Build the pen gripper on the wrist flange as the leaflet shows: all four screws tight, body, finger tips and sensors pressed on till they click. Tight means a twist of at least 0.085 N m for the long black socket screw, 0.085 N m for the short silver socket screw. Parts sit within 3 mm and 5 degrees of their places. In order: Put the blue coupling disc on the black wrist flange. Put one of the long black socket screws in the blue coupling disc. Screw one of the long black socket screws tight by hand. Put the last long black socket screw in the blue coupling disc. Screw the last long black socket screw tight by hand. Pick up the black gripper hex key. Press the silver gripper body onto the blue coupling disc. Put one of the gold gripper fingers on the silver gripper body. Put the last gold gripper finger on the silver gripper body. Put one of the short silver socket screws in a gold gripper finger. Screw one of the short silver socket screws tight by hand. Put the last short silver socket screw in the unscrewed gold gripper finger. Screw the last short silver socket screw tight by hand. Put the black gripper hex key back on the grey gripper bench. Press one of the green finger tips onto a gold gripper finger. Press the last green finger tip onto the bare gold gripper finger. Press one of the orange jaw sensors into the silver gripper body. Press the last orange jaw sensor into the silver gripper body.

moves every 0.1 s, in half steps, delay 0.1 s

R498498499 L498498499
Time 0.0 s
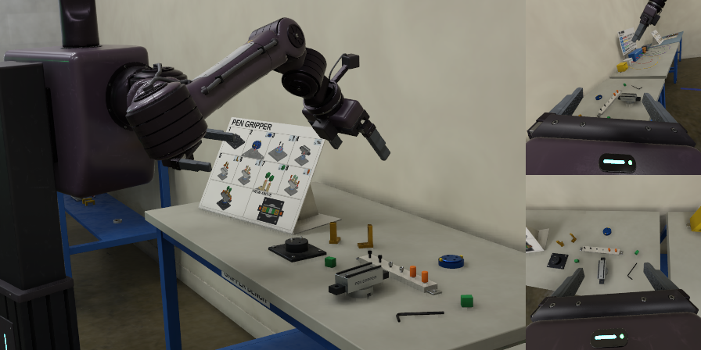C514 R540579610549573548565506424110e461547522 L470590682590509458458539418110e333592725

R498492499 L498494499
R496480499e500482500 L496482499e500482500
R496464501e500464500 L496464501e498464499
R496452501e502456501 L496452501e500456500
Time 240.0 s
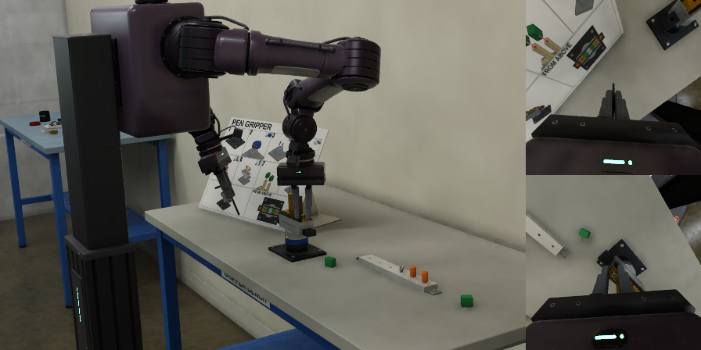C514 R515637704500600500401500516016e541541641 L469637764533594492478499402004e389534803

R504498498500410500500
R504498498500390500500e503472508
R504498500500388500500
R502498500500388500500e500468516
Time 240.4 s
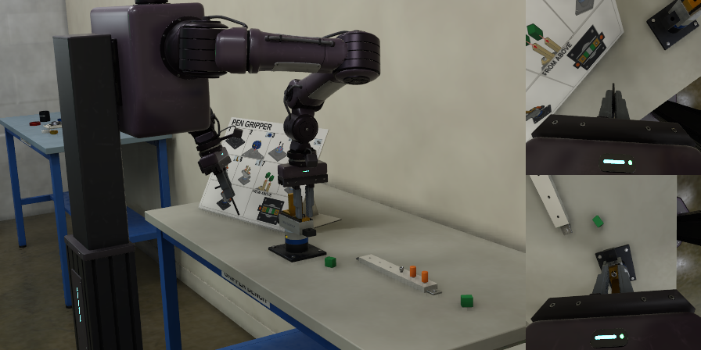C514 R516637704500600500408500460016e541537643 L469637764533594492478499402004e389534803

R502500502502396500484
R502500500500436500500
R500498498500478500500
hold
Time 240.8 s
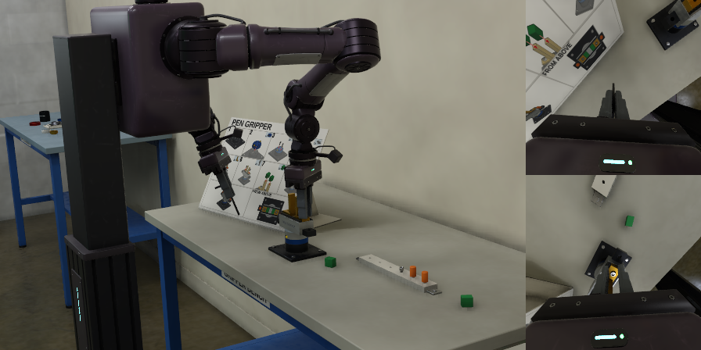C514 R516637705500600500454500411016e541532645 L469637764533594492478499402004e389534803

hold
hold
R498500496500508500500
R497500494500548500500
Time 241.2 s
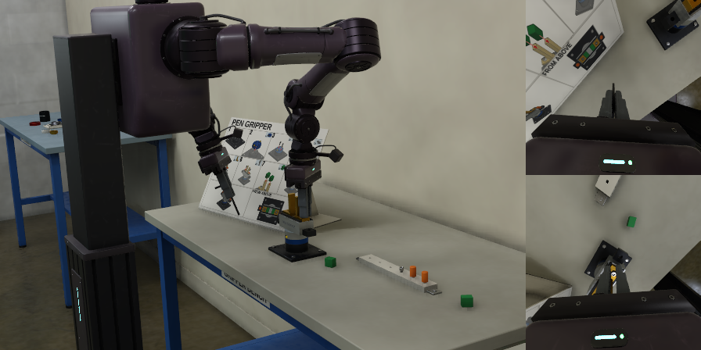C514 R516636705500600500458500409009e541531645 L469637764533594492478499402004e389534803

R497500492500590500500
R495500491500608500500e499526492
R495500493500612500500e499522494
R494500495500612502500
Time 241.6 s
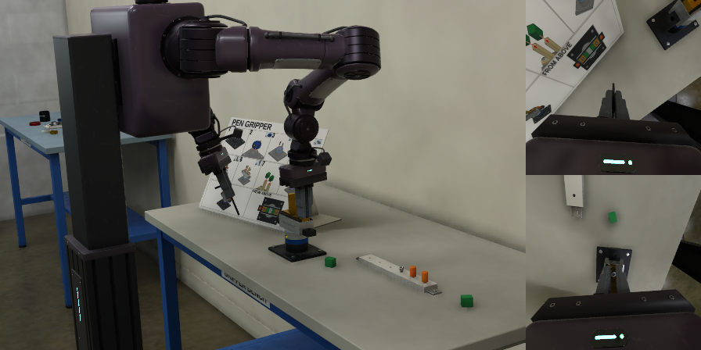C514 R516636705501600500415501447009e541536643 L469637764533594492478499402004e389534803

R494500495500604502514
R496500496500564500507
R498500496500522500500
hold
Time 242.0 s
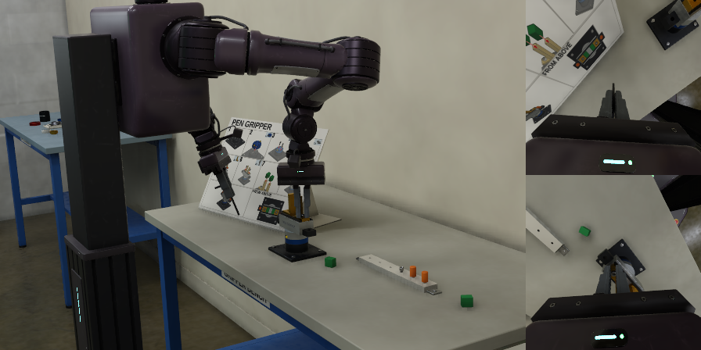C514 R515637704500600500401500514009e541541641 L469637764533594492478499402004e389534803

R500498498500492500500
R502498500500452500500e501486510
R502498500500410500500
R504498500500390500500e503472510
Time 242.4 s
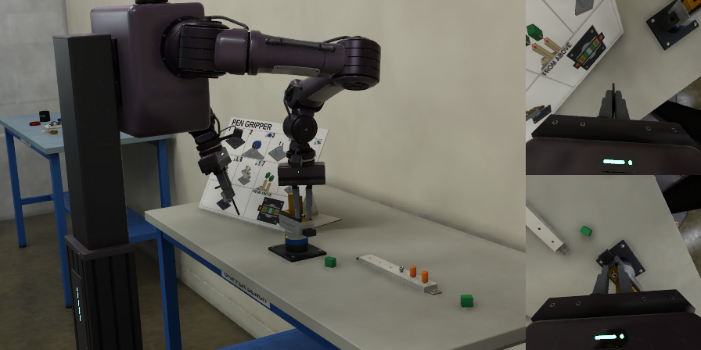C514 R515637704500600500400500500016e541540641 L469637764533594492478499402004e389534803

R504498500500388500500
R504498500500388500500e501472514
R502500500502396500485
R500500500502434500500
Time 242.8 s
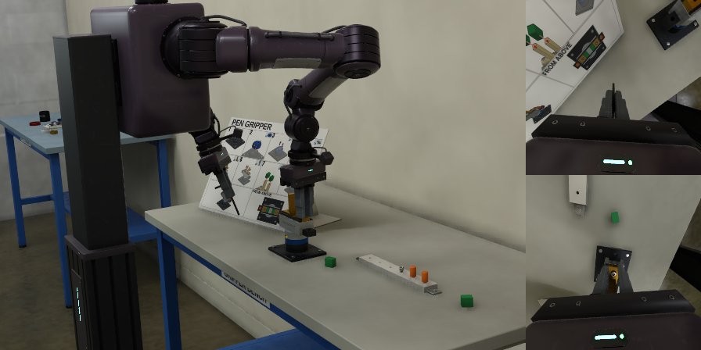C514 R516637705500600500433500425016e541534644 L469637764533594492478499402004e388534803

R500498498
R500498498500498500500
hold
hold
